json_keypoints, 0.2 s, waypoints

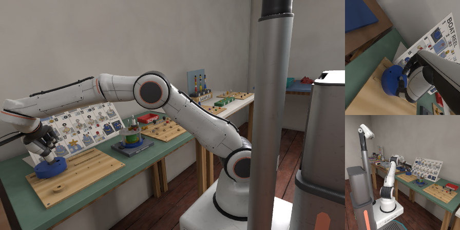R 696 387 50, 2 -31 -95, 100 -1 3, 10, tips 24 44 154, 25 89 157, 9 62 105, -14 57 94, -30 55 84. Base. Camera -160 533 426, 66 -69 -30, -74 -67 -8
{"arm": {"points": [693.3, 424.9, 164.0, 681.0, 387.6, 49.6, 711.3, 387.2, 50.5], "thumb": [23.9, 44.0, 154.5], "index": [25.0, 89.5, 156.6], "middle": [8.7, 61.8, 105.0], "ring": [-13.7, 57.3, 93.7], "little": [-30.2, 55.3, 84.4]}, "base": [0.0, 0.0, 0.000]}

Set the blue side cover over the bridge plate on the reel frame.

{"arm": {"points": [693.5, 424.8, 154.6, 681.4, 387.2, 40.2, 712.0, 386.8, 41.2], "thumb": [24.0, 43.8, 154.5], "index": [24.1, 90.0, 156.3], "middle": [8.4, 62.0, 104.3], "ring": [-13.8, 57.3, 93.7], "little": [-30.2, 55.8, 84.0]}, "base": [-0.1, 0.1, 0.000]}
